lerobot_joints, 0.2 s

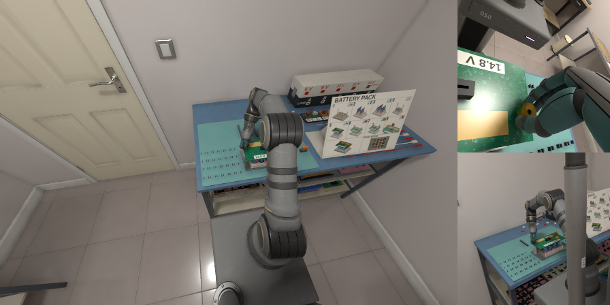R joints 7 39 -3 76 19 98 -153, 452 -18 105, 1 -1 -100, -77 63 -1, 16, tips 14 25 105, 18 54 105, 3 54 105. Torso joints 487. Base. Camera 13 145 651, 60 -11 -80, -18 -98 0
{"j1.pos": 6.7, "j2.pos": 38.7, "j3.pos": -3.0, "j4.pos": 75.7, "j5.pos": 19.1, "j6.pos": 98.1, "j7.pos": -153.2, "grip.pos": 20, "thumb_x.pos": 14.2, "thumb_y.pos": 24.7, "thumb_z.pos": 104.6, "index_x.pos": 17.5, "index_y.pos": 53.5, "index_z.pos": 105.4, "middle_x.pos": 3.3, "middle_y.pos": 53.5, "middle_z.pos": 105.4, "t1.pos": 486.9, "forward.pos": 0.0, "left.pos": 0.0, "turn_left.pos": 0.0}

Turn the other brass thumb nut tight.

{"j1.pos": 10.1, "j2.pos": 31.0, "j3.pos": -5.8, "j4.pos": 88.4, "j5.pos": 33.1, "j6.pos": 84.6, "j7.pos": -134.3, "grip.pos": 2, "thumb_x.pos": 14.8, "thumb_y.pos": 42.9, "thumb_z.pos": 98.6, "index_x.pos": 17.1, "index_y.pos": 42.5, "index_z.pos": 101.2, "middle_x.pos": 3.7, "middle_y.pos": 46.6, "middle_z.pos": 102.4, "t1.pos": 486.9, "forward.pos": 0.1, "left.pos": 0.0, "turn_left.pos": 0.0}
